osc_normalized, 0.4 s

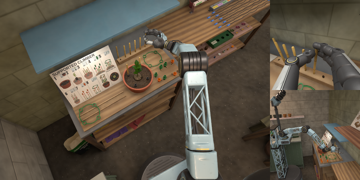R 1037 -281 1026, 90 39 -20, 40 -92 0, 4, tips 0 -10 175, 30 1 174, 0 17 179, -30 114 165. Base. Camera 209 182 2051, 40 -16 -90, -44 -90 -3

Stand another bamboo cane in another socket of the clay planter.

[-0.168, 0.070, 0.185, -0.001, -0.003, -0.016, 1.00, 0.000, 0.000, 0.000, 0.000, 0.000, 0.000, 0.000, 0.000, 0.000, 0.000, -0.063, 0.036, 0.000, 0.000, 0.000]
